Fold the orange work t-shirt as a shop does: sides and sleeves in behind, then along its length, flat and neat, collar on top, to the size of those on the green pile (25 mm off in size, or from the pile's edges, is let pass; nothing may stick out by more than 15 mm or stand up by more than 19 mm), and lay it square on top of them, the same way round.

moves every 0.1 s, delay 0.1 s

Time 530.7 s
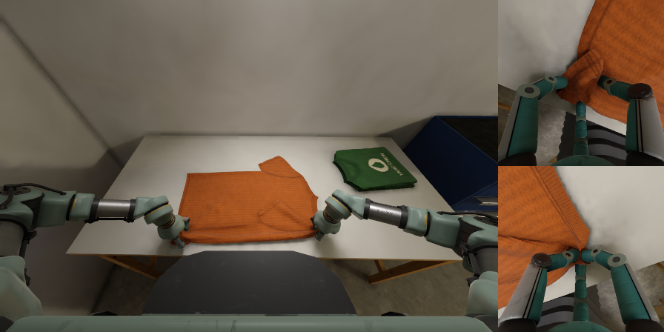C549 R572679316501600501550500414004t500489645i508503643m490505644e623592277 L427680312500600500550500587051t500537646i528484647m473484647e376579288 E500548

L498499497t500504500
L498500497t500505500i504497500m494497500
L498500496t500503500i503498500m497498500
L499499496
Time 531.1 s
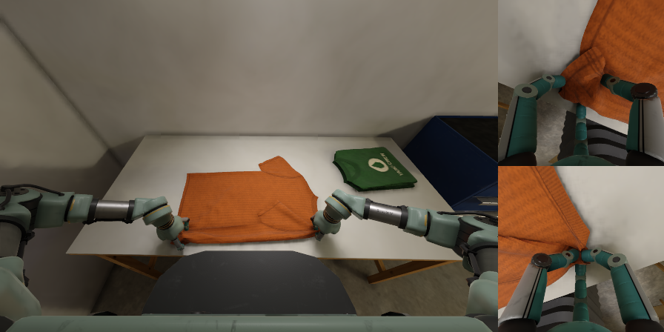C549 R572679316501600501550500414004t500489645i508503643m490505644e623592277 L426680311500600500550500587061t500542646i531482647m467481647e375579288 E500548

L499498497t500498500i495503499m505502499
L499496498t500493499i490506497m510506497
L500491499t500487498i484509495m515509495
L500484499t500488498i486508496m513508496e498489502
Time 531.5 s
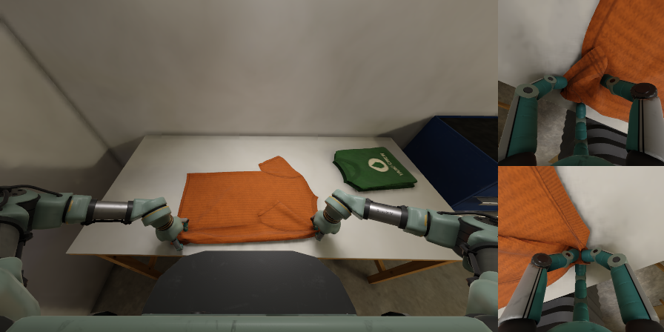C549 R572679316501600501550500414004t500489645i508503643m490505644e623592277 L426680311500600500550500587051t500539646i526485645m473484645e375578287 E500548

L501475501t500493499i493504499m507504499e496484502
L500468503i498501501m502501501e494479501
L498461505t500501501i504498502m497498502e492476499
L495458507t500502502i508495503m493496503e491475497
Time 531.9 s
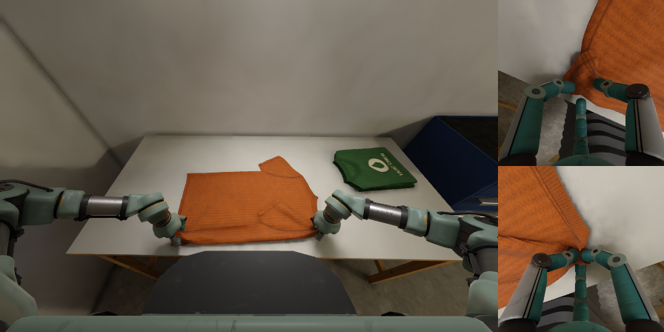C549 R572679316501600501550500414004t500489645i508503643m490505644e623592277 L426672311500600500550500587031t500529644i517490643m482490643e373574287 E500548

L493462508t500503502i511494503m490494503e492478496
L493469507i509495502e494481497
L495481505
L498490502
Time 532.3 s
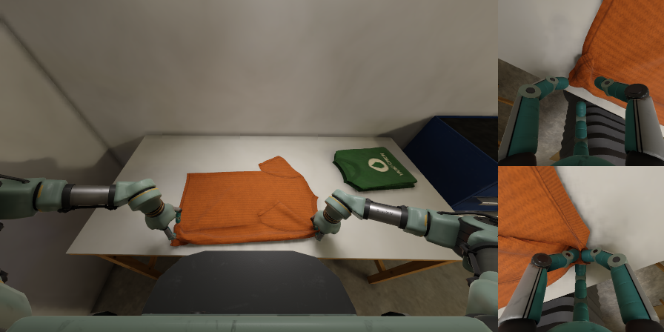C549 R572679316501600501550500414004t500489645i508503643m490505644e623592277 L424660314500600500550500587048t500532646i527485646m473484646e370566285 E500548

hold
hold
hold
L508499498501504503500t500498500i498501500m502501500
L516499497502508506500t500494499i492504498m507504498
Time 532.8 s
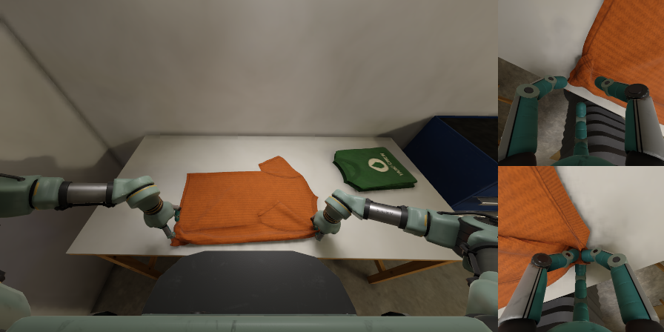C549 R572679316501600501550500414004t500489645i508503643m490505644e623592277 L423659315500600500550500587050t500532646i528484646m472484646e370565285 E500548

L523499496503511509500t500499500i498501500m501501500
R501499499 L527500496503512511500t500493498i491505497m509505497
L528501496503513511500t500498501i499501501m501500501
L528502495503513511500t500496499i496502499m504502499
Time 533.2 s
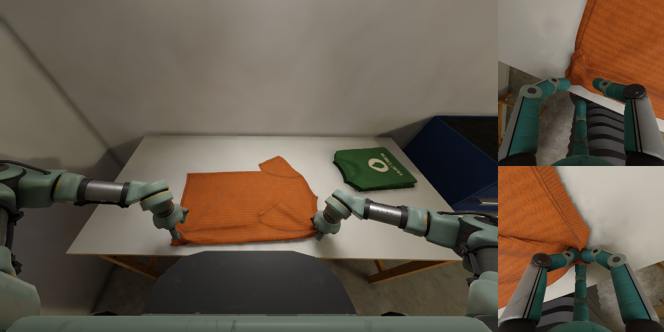C549 R572679316501600501550500414004t500489645i508503643m490505644e623592277 L430660314490599503560503580037t500527645i522487645m478487645e376566293 E500548

L526504495503513511500t500490497i488507496m512507496
L524505495503513511500t500496500i498501501m502501501
L521506496502513511500t500499502m500500502
L518508497503513510500t500500501i499500501m501501501
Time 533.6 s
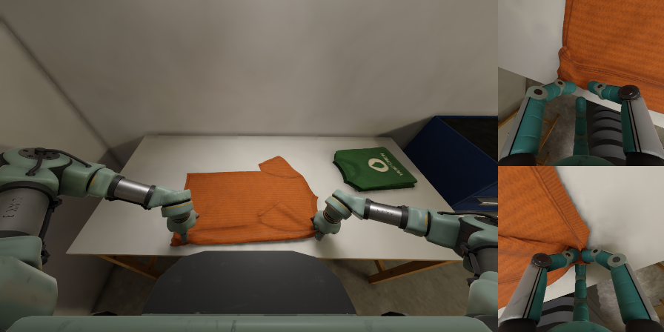C549 R572679316500600501550500414004t500489645i508503643m490505644e623592276 L438661313478597509570509571023t500520645i516491645m484490644e388568304 E500548

L515512497503513510500t500491496i488507494m512507494
L512518497503513510500t500498499i498501499m502501499
L509522497503513511500t500494498i494504497m506504497
L506525497502512510500t500504502i505498503m495497503
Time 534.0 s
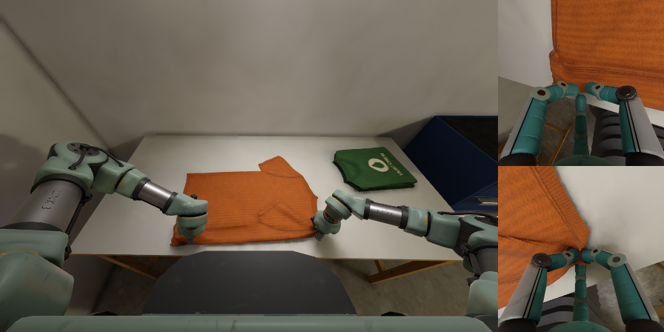C549 R572679316500600501550500414004t500489645i508503643m490505644e623592276 L443666312469594516578516560014t500517644i512493643m488493643e401571312 E500548

L503524498502508508500t500498500i497502500m503502500
L501522499501505504500t500503502i504498503m496498503
L499520499t500503502i505497503m496497503
L496517500t500503502e503510498
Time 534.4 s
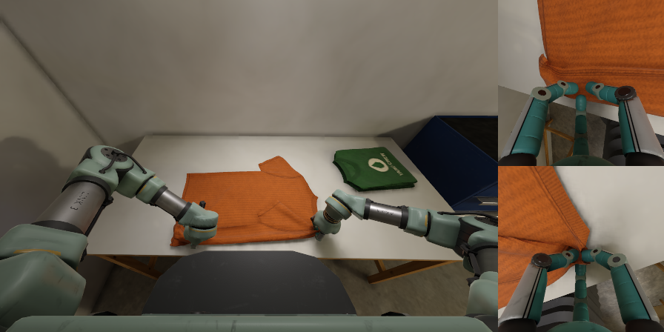C549 R572679316500600501550500414004t500489645i508503643m490505644e622592276 L444674312463591521582521553016t500517645i513493645m487493645e411577315 E500548

L492511502i503498501m497498501
L487505505
L484501507
L481500508
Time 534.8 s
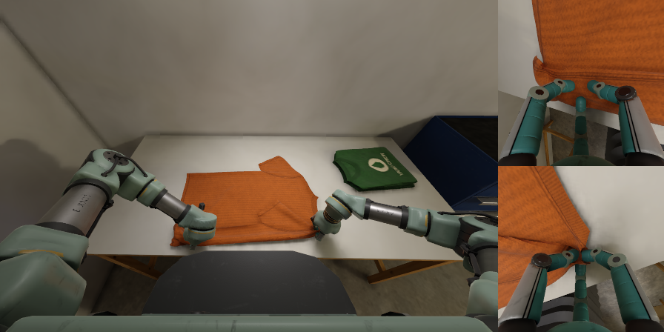C549 R572679316500600501550500414004t500489645i508503643m490505644e623592276 L441677313463591521582521552024t500520647i517490647m483490647e411579314 E500548

L481499509
L481499508
L481499508
L482499508
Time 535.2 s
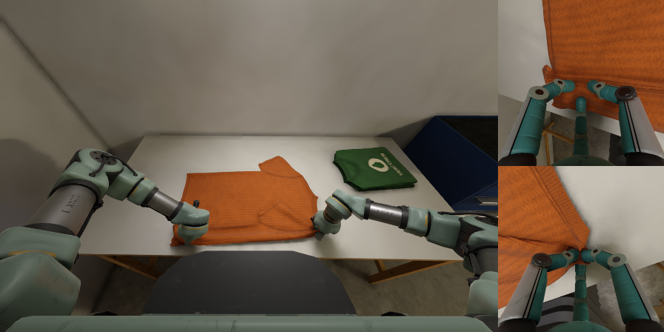C549 R572679316500600501550500414004t500489645i508503643m490505644e623592276 L436678316463591521582521552024t500520647i517490647m483490646e406577313 E500548

L481499509
L482499509
L481499508
L482499508
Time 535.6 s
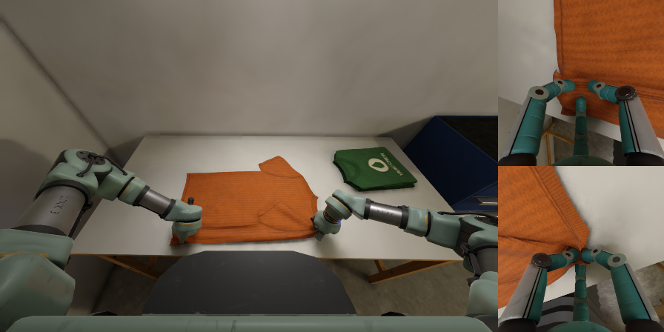C549 R572679316500600501550500414004t500489645i508503643m490505644e623592276 L430678319463591521582521552024t500520647i517490647m483490646e401576311 E500548

L481499508
L482499509
L481499508
L482499508
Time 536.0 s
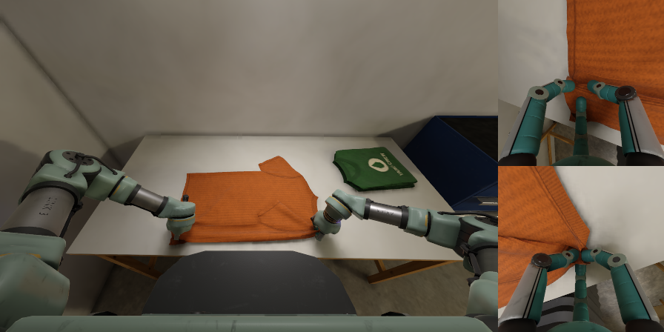C549 R572679316500600501550500414004t500489645i508503643m490505644e623592276 L424678322463591521582521553024t500520647i517490646m483491646e397574308 E500548

L481499508
L481500509m499499501
L481499509m499499501
L482499509m500499500
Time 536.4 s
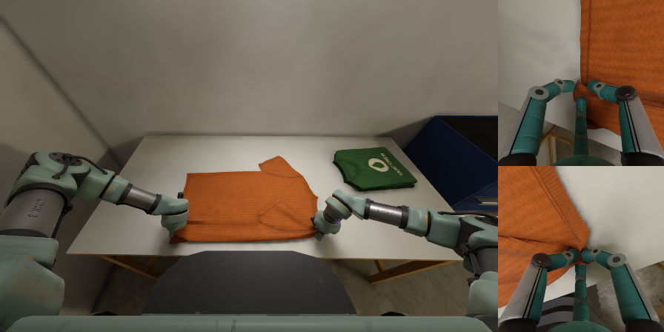C549 R572679316500600501550500414004t500489645i508503643m490505644e623592276 L418678325463591521582521552024t500520647i517490646m482490647e393573306 E500548

L482499508
L482498508
L483491507
L483483507m500501500
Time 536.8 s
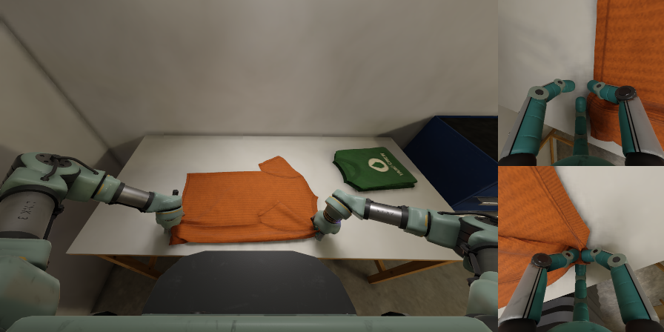C549 R572679316500600501550500414004t500489645i508503643m490505644e623592276 L412678329463591521582521552024t500520647i517490646m483489647e389571304 E500548

L484474508e483485489
L484469509
L486466511
L488465512
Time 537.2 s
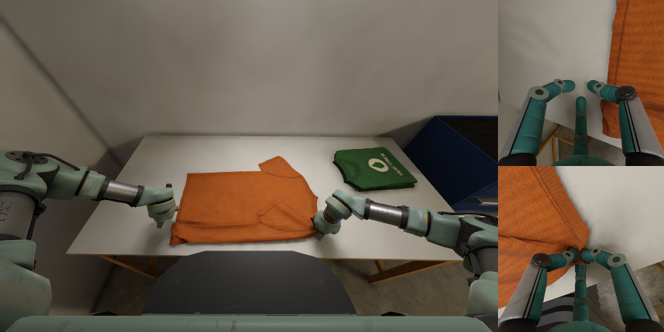C549 R572679316501600501550500414004t500489645i508503643m490505644e623592276 L406670332463591521582521553024t500520647i517490646m483490647e384567300 E500548

L492466512
L494469511
L497479507
L498488503
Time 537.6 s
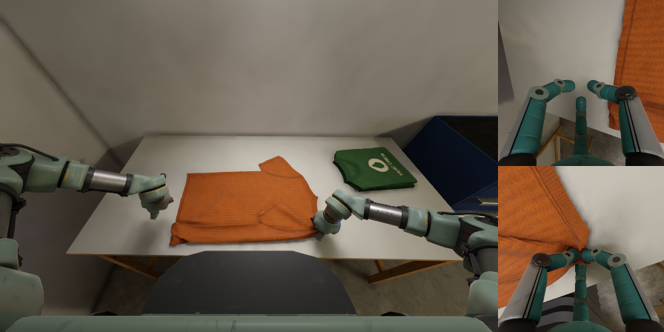C549 R572679316501600501550500414004t500489645i508503643m490505644e623592276 L404659336463591521582521552024t500520647i517490646m483490647e380559298 E500548

hold
hold
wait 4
Re500505500 L501498499e501502501
Re501507500 Le500503501
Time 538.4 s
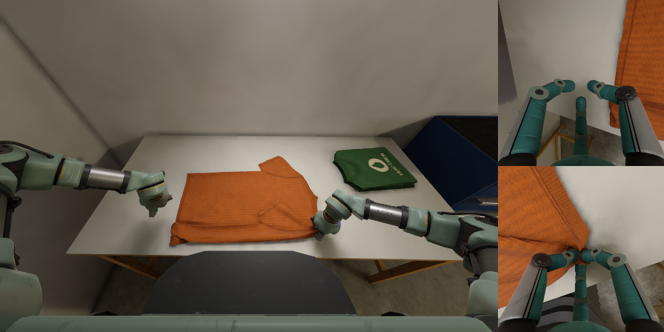C549 R572679316501600501550500414004t500489645i508503643m490505644e623592276 L403658336463591521582521552024t500520647i517490646m483490647e379557298 E500548

Re502508500 Le499504500
R500498499e503508501 Le498504499
Re503508502 Le498505498
Re504509502 Le498506498
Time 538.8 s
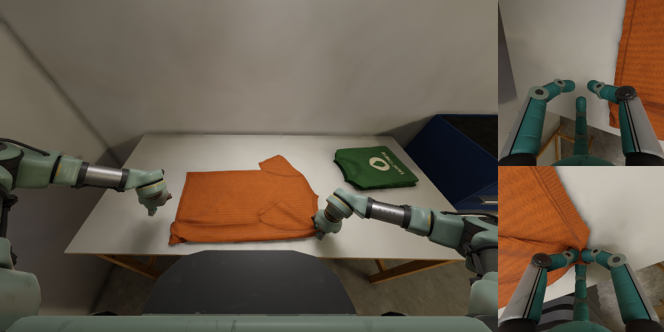C549 R572676316501600501550500414004t500489645i508503643m490505644e624591276 L404655337463591521582521552024t500520647i517490646m483490647e379555297 E500548

R500498499e504510503 Le497507497
Re504511502 Le497507496
Re504512502 Le497508496
Re504512502 Le497509496
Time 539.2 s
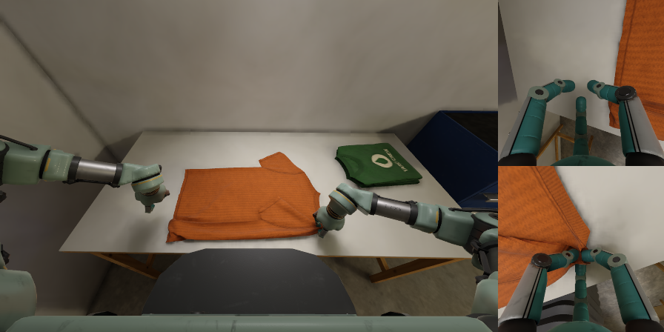C549 R572669316501600501550500414004t500489645i508503643m490505644e625587276 L404648337463591521583521552024t500520647i517490646m483490647e378551296 E500548

Re504512503 Le497509496
Re504513503 Le497510495
Re504514503 Le497510495
Re504514503 L500498499e497511494
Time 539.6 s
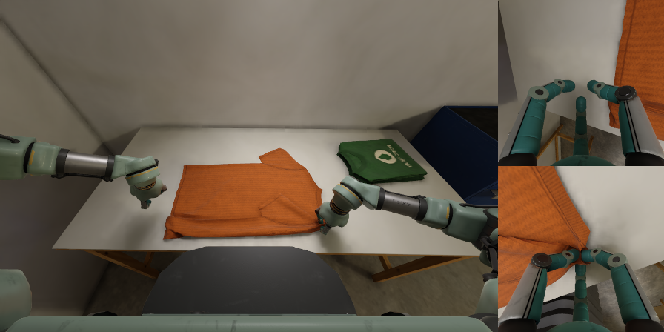C549 R572661316501600501550500414004t500489645i508503643m490505644e627583277 L403640337463591521582521552024t500520647i517490646m483490647e376546294 E500548

Re504515503 Le497511494
Re503515503 Le498512494
Re503515502 Le498512494
Re502514502 Le499511494
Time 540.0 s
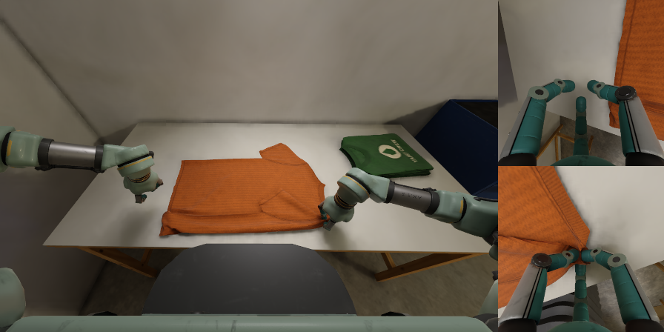C549 R572652316500600501550501414004t500489645i508503643m490505644e629578277 L403631337463591521582521552024t500520647i517490646m483490647e375540292 E500548

Re502514503 Le499511495
Re502514503 Le499511495
Re502514503 Le499511495
Re502514503 Le500511495
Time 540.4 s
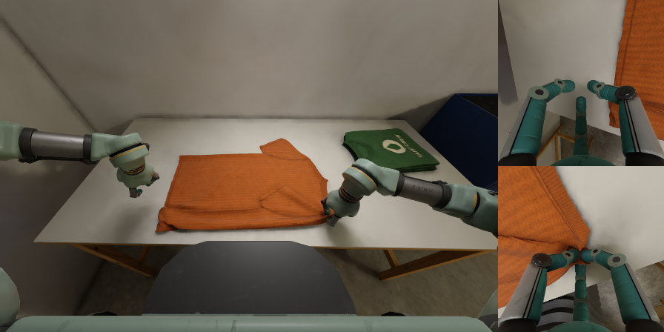C549 R572643316501600501550500414004t500489645i508503643m490505644e630574277 L403622337463591521582521552024t500520647i517490646m483490647e374535289 E500548

Re501514503 Le500512494
Re501515503 L500499499e500513494
Re501515503 Le500513494
Re501513503 L500499499e501512495
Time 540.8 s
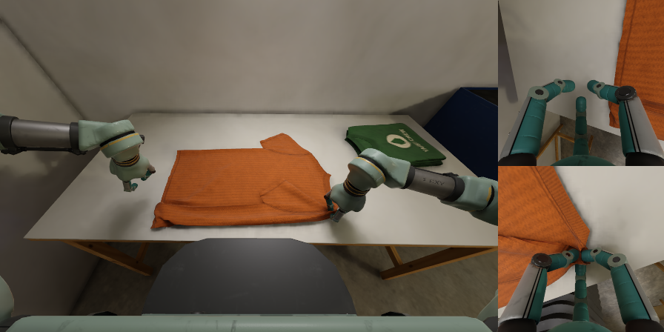C549 R572635316501600501550500414004t500489645i508503643m490505644e630570278 L403613337463591521582521553024t500520647i517490646m483490647e373530287 E500548

R500500499e500511503 Le501510496
Re500509503 Le501508497
Re500508502 Le501507498
L500500499
